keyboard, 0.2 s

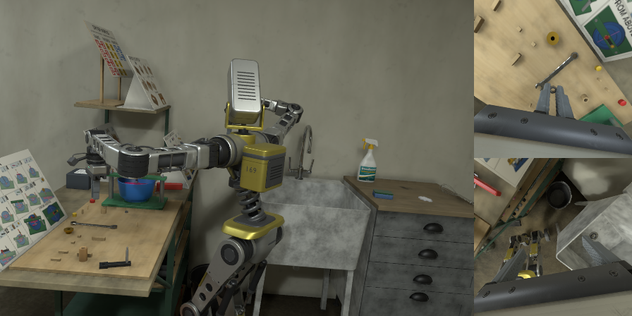R 18 282 1916, 0 100 0, 56 0 83, 110. L -477 446 1289, -1 100 -1, -55 0 83, 12. Base. Camera 580, 2 20 98, 100 -9 0

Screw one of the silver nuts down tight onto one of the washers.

L> d28 r12 w43 x12
